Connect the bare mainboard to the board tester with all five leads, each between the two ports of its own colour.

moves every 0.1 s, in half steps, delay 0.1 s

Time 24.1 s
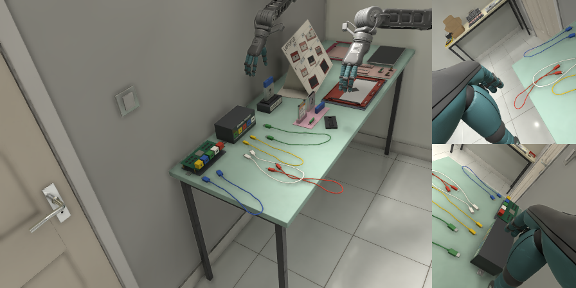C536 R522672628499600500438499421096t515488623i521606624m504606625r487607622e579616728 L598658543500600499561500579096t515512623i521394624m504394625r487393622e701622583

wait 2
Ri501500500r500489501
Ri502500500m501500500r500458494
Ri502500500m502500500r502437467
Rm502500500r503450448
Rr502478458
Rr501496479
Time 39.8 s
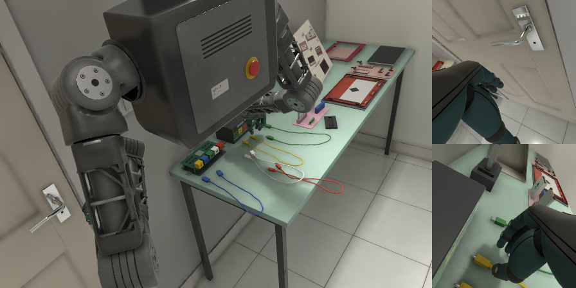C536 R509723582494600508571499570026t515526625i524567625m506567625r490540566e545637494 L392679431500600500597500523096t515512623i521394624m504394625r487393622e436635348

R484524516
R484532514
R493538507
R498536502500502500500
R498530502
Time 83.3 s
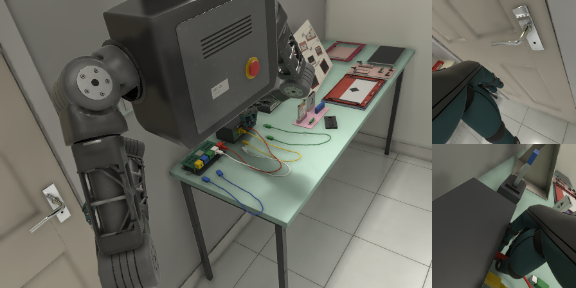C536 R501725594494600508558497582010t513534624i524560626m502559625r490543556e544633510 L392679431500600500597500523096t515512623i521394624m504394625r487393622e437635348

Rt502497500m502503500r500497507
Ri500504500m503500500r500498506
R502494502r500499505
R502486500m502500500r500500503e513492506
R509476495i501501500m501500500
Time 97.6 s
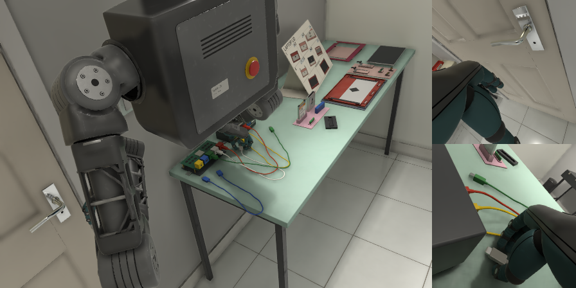C536 R491734567500600505600500502028t515525624i523568625m507569625r490540566e515644501 L392679431500600500597500523096t515512623i521394624m504394625r487393622e436634348

R500506502
Ri500495500m500495500
Rt500503500i500495500m500496500
Rt500503500i500495500m500496500
Rt500503500i500495500m500496500
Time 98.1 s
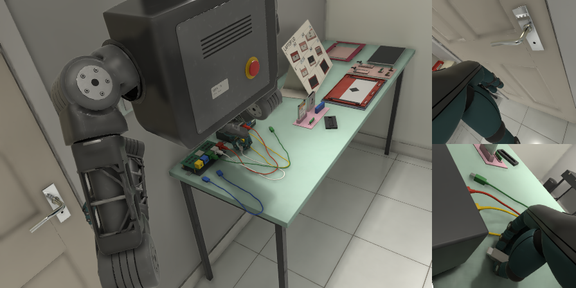C536 R491734567500600505600500502017t515530624i524562626m507562625r490540566e514644501 L392679431500600500597500523096t515512623i521394624m504394625r487393622e436634348

Rt500504500i500494499m500496500
Rt500499500i500498499m500501500
Rt501505499i500497499m500499499
Rt501510497i499496498m499497498r500500497
Rt501513496i499494498m499494498
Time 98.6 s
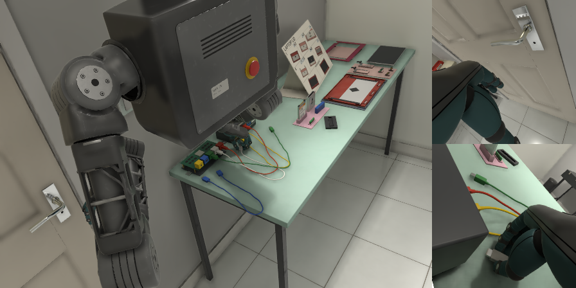C536 R491734567500600505600500502013t515531624i524559625m507560625r490540566e514644501 L392679431500600500597500523096t515512623i521394624m504394625r487393622e436634348

R503502496r500500497
R503492496i499493498r500500497
R500476498e516500498
R500452502r500500497
R501434506500498500500
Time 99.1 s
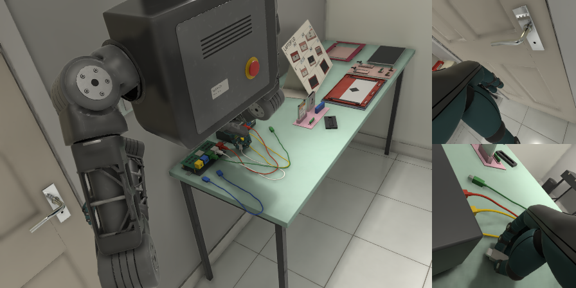C536 R491731567500600505600500502012t515533624i524558625m506560625r490540561e516644500 L392679431500600500597500523096t515512623i521394624m504394625r487393622e436635348

R512436516500490500500r500501497
R521448533500478498500
R531470547500470498500
R537490552500464500500r500501498
R537500554500462500500
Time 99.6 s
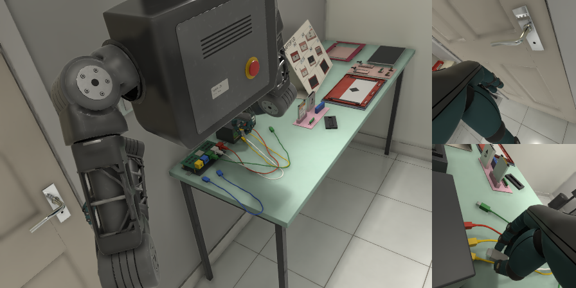C536 R496718575500600505598499519012t515532624i524558625m506560625r490541557e526642501 L392679431500600500597500523096t515512623i521394624m504394625r487393622e436634348

R539502554500462498500e546480529
R536500556500464498500
R539498554500464500500
R537500554502462500500
R539500554502462500500
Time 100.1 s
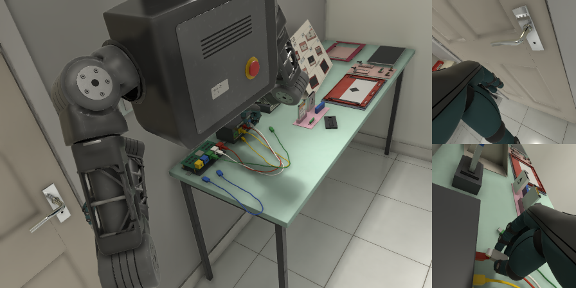C536 R506718589499600505585498552012t515532624i524558625m506560625r490542556e538637507 L392679431500600500597500523096t515512623i521394624m504394625r487393622e436635348

R539500554500462500500
R535500554500464500500
R529510547502468500500
R523522538502476500500
R511530522500486500500
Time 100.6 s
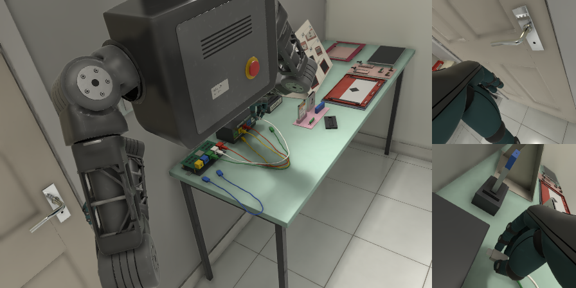C536 R515720603498600505564497577012t515532624i524558625m506560625r490542556e546631513 L392679431500600500597500523096t515512623i521394624m504394625r487393622e436635348

R501530510
R498518502
hold
R500500500
Re503496505
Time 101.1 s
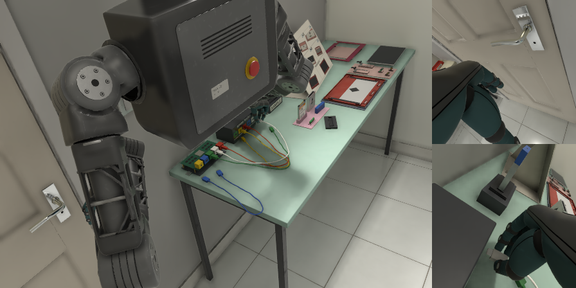C536 R516725605498600505561498579012t515532624i524558625m506560625r490542556e543631515 L392679431500600500597500523096t515512623i521394624m504394625r487393622e436635348

hold
hold
hold
R495500503500502500500
R493502505500506500500
R491502507500508498500
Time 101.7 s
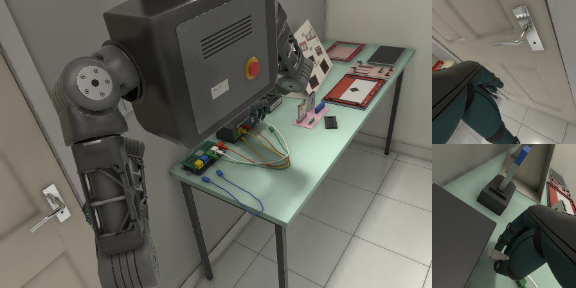C536 R515725606498600505561498579012t515532624i524558625m506560625r490542556e543631516 L392679431500600500597500523096t515512623i521394624m504394625r487393622e436635348

R493502505500508498500
R493500507
hold
R496496501
R496494499t503512497i498493498r500501500
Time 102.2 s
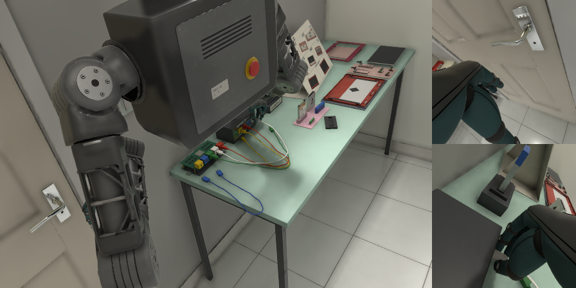C536 R514725607499600505565497576012t515532624i524558625m506560625r490542556e539632517 L392679431500600500597500523096t515512623i521394624m504394625r487393622e436635348

R496498501
R493500503
R493500505500502502500
R493500505
hold
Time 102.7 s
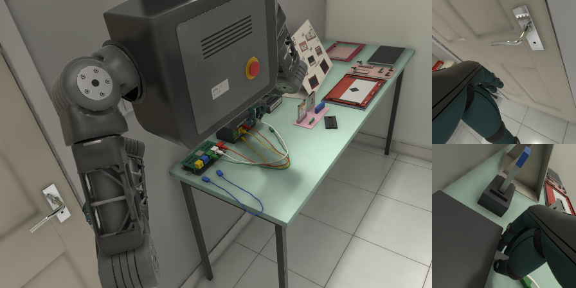C536 R513725607499600505565497576012t515532624i523559626m506559625r490543556e539632518 L392679431500600500597500523096t515512623i521394624m504394625r487393622e436635348

R493500503
hold
hold
hold
R489498504502502500500t503520493i498489496m500491496r500500501
R485498506502504502500t505529487i497484493m500486493
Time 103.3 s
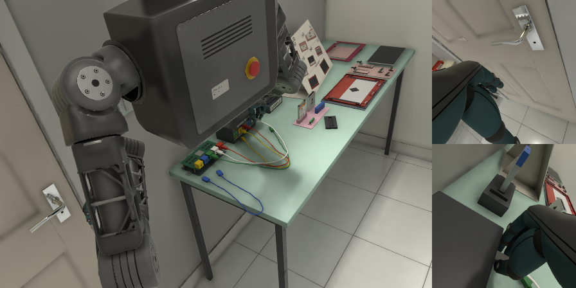C536 R513725608499600505566497575011t514532624i523558626m506559625r490543556e538632518 L392679431500600500597500523096t515512623i521394624m504394625r487393622e436635348

R478498509502504502500t505530487i497483493
R474496510502504502500t506530487i497482493m499485493r500500499
R470496512501504504500
R468496513503504505500
R463496515503504505500
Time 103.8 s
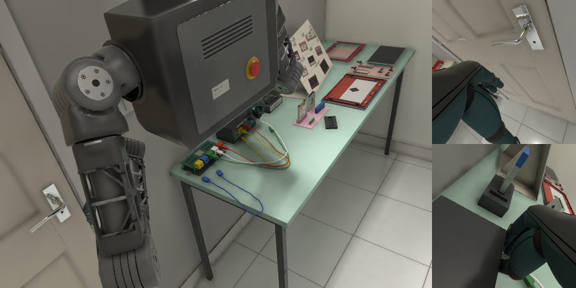C536 R511725609499600505569497572010t513534624i521559626m506559625r490543556e535633519 L393679431500600500597500523096t515512623i521394624m504394625r487393622e436635348

R460494514
R460494512503500507500t508529487
R464496511503498507500
R475496506501494504500
R490498503499488504500
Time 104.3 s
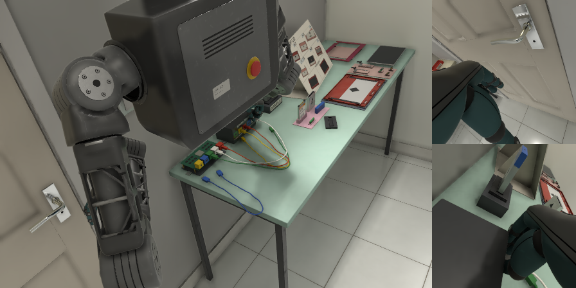C536 R510725609499600506572496570010t509535623i520559626m506561625r490543556e533633519 L393679431500600500597500523096t515512623i521394624m504394625r487393622e436635348

R500500500498486502500
R507500497498488500500
R505500497
hold
R502502498t505530487m499485493
